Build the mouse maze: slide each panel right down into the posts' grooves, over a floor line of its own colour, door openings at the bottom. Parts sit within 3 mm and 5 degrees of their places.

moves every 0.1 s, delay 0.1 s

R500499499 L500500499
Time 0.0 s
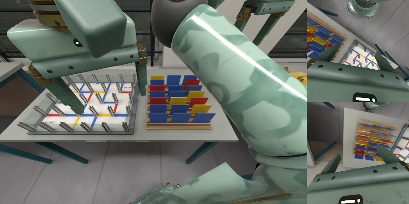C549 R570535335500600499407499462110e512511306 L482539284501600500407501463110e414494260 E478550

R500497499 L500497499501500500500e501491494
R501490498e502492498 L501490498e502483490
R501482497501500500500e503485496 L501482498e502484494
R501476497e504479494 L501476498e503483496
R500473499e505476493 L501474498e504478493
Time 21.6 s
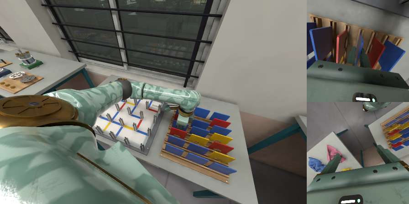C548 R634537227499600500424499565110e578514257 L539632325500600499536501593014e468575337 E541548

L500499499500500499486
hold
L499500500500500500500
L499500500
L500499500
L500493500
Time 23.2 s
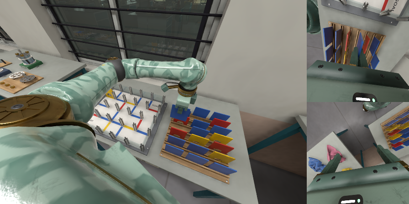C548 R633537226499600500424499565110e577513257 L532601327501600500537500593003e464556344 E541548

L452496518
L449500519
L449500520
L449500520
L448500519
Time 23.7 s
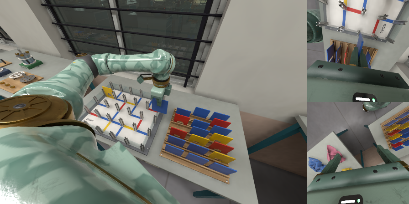C548 R634537226499600500424499565110e577513257 L504599338501600499536500593003e431551342 E541548

L449500519
L449500520
L449500519
L449499519
L449499519
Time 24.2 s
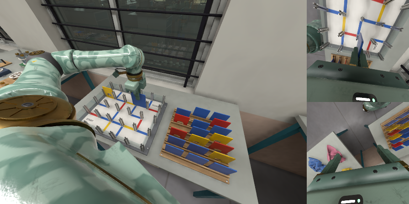C548 R634537226499600500424499565110e577513257 L480599348501600500537500593003e410545333 E541548

L449500520
L449500520
L450499519
L450499519
L449500519
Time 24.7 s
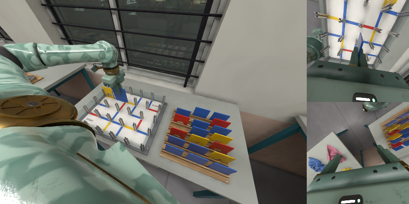C548 R634537226499600500424499565110e578513257 L452599359502600500536500593003e394534318 E541548

L449500519
L449499519
L450499519
L451500519
L457500516
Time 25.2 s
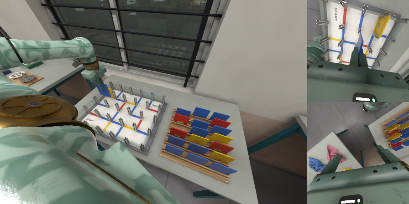C548 R634537226499600500424499565110e578513257 L423599371502600500536499593003e388528308 E541548

L464499513
L475499510e499504500
L485500506
L493500502
hold
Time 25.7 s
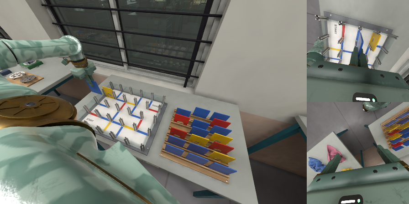C548 R634537227499600500424499565110e578514257 L411600375502600500536499593003e388529308 E541548

L500499500
hold
L500500500
L500503500
L500508500
L500515500
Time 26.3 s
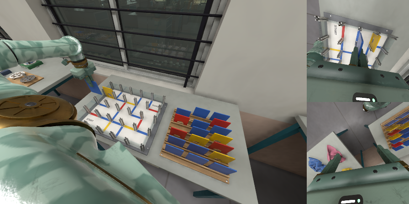C548 R634537227499600500424499565110e578514257 L410601376501600500536499593003e388529308 E541548

L500520500
L500522499
L500522499
L500521500
L500522500
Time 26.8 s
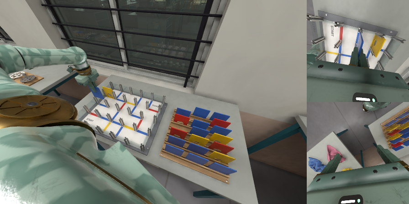C548 R634537227499600500424499565110e578514257 L410613376501600500536499593003e389532311 E541548

L500526499
L500528499
L500529499
L500527499
L500520499
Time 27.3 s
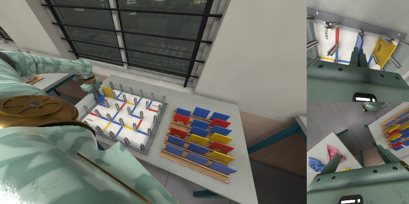C548 R634537227499600500424499565110e578514257 L411627376501600501536499593003e392535315 E541548

L500513499
L500506499
hold
hold
L499501499500501500525
hold
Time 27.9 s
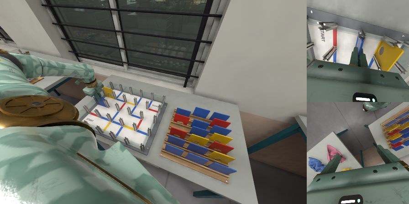C548 R634537227499600500424499565110e578514257 L411631376501600501536499593003e393537317 E541548

hold
hold
L500497500
L500489500
L500480500
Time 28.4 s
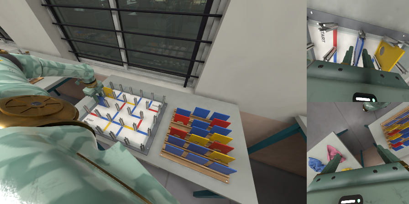C548 R634537227499600500424499565110e578514257 L410631376501600501537499593028e393537317 E541548

L500471500
L501467499e492493488
L506470497
L512478495
L520488490
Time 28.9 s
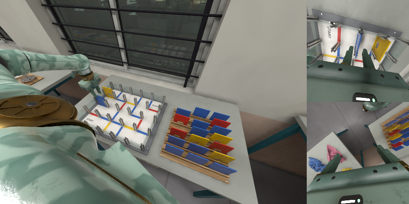C548 R634537227499600500424499565110e578514257 L411617375501600501537499593028e390533312 E541548

L530496485
L539500480
L546500477
L549500476
L549500476
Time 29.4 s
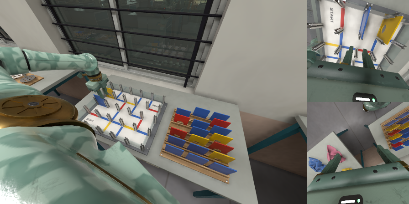C548 R634537227499600500424499565110e578514257 L429614367501600501537499593028e390531311 E541548

L548499476
L549499476
L548500476
L549500475
L549500476
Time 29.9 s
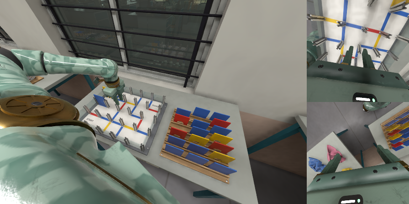C548 R634537227499600500424499565110e578514257 L455614354501600501537499593028e395536319 E541548

L549500476
L549500475
L549499476e534522525
L549499476e539520525
L548499476500499500500e543519523
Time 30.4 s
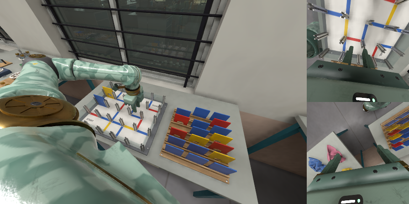C548 R634537227499600500424499565110e578514257 L484614339501600500537500593028e414550335 E541548

L549500475e548518521
L549500475
L548500476
L548500476
L548501476
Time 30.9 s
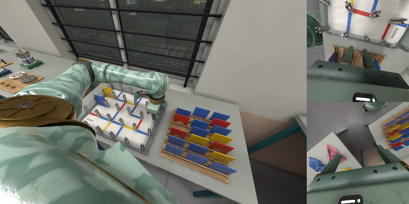C548 R634537227499600500424499565110e578514257 L508614327500600500536500593028e437557343 E541548

L547502476
L542505479
L534507482499500499500
L524506488
L515504492
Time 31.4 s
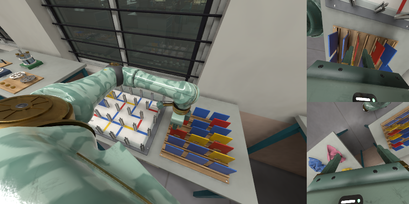C548 R634537227499600500424499565110e577514257 L531617315500600499536501593028e464562343 E541548

L507501496
hold
hold
L499500500
hold
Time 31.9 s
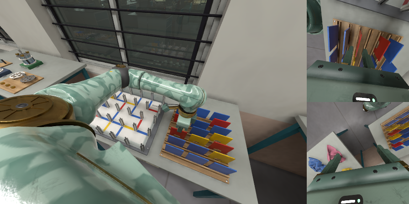C548 R634537227499600500424499565110e578514257 L535618313501600499536501593028e468563342 E541548

hold
L500509500
L499519501501500500492
L499527500
L500528500500500500493
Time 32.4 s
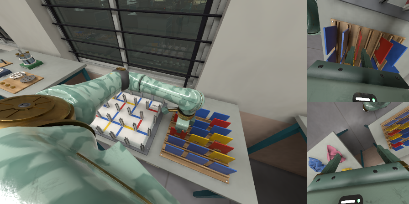C548 R634537227499600500424499565110e578514257 L535623314500600500536500593020e468565341 E541548

L500523499
L499515499
L499508500
hold
hold
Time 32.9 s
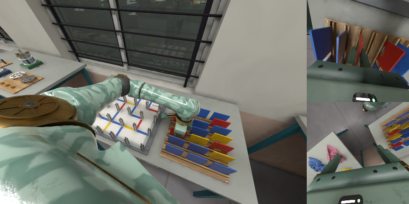C548 R634537227499600500424499565110e578514257 L535633314500600499536501593014e467571339 E541548

L500499499500500500486
hold
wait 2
L500498500
L500493500
L499486500
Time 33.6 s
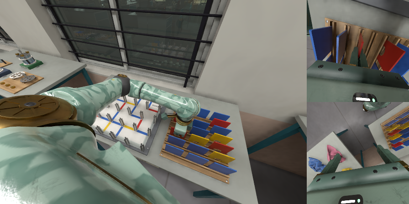C548 R634537227499600500424499565110e578514257 L535632314500600499536501593003e467571339 E541548

L499475500
L500465500
L500459500
L499456500
L495459501e497475508
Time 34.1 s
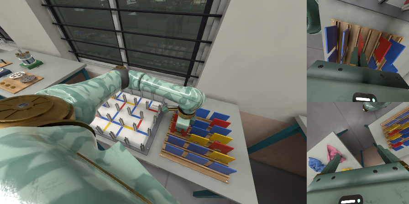C548 R634537227499600500424499565110e578514257 L535618314501600500536500593003e468562342 E541548

L488464503
L478472507
L468479510
L458488512
L451496514
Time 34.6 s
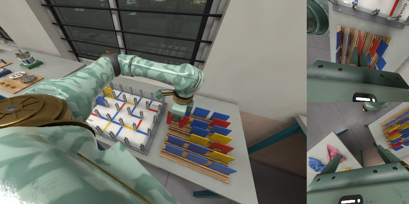C548 R634537227499600500424499565110e577514257 L526600317501600500536500593003e459550346 E541548

L447500515
L447500516
L447500516
L447501516
L447501516
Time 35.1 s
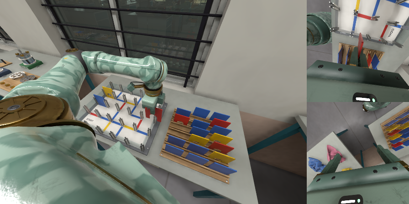C548 R634537227499600500424499565110e578514257 L499599325501600499536500593003e428547342 E541548

L447500515
L447500515
L447499516
L447499516
L448500515
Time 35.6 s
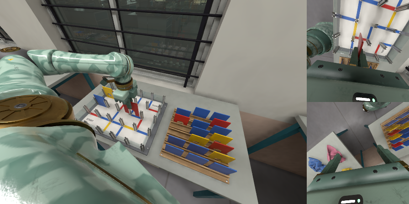C548 R634537227499600500424499565110e578514257 L471599334501600500536500593003e399539323 E541548

L448500515
L448499515
L448499515e481491462
L448500516e485495466
L448500516e489499472
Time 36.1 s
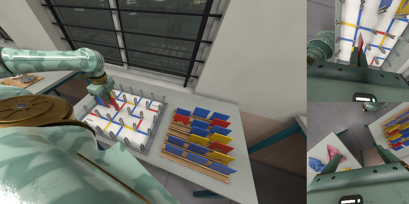C548 R634537226499600500424499565110e578514257 L440599343501600500536500593003e383530297 E541548

L448499516
L448499515
L450500515
L455500514e497504490
L463500511e498506494
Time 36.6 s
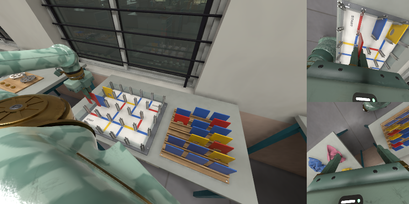C548 R634537227499600500424499565110e578514257 L415599351501600500536499593003e380529289 E541548

L475499507
L484499505
L493499503
L498500501
hold
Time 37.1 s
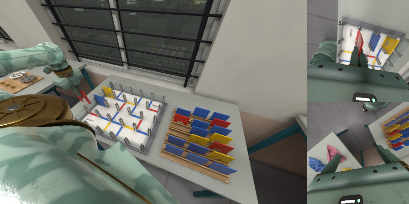C548 R634537227499600500424499565110e578514257 L402599355501600500536499593003e379531287 E541548

hold
L499504500
L498509500
L499516500
L500521499
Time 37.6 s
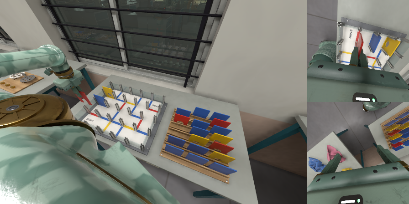C548 R634537227499600500424499565110e578514257 L402602355501600500536499593003e379531287 E541548

L500522499
L500521500e500509503
L500521500
L500522499
L500526499
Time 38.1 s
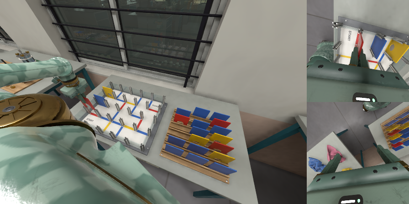C548 R634537227499600500424499565110e578514257 L402615355501600500536499593003e380535290 E541548

L499529499
L499529499e502509507
L500526499
L500520499
L500513499
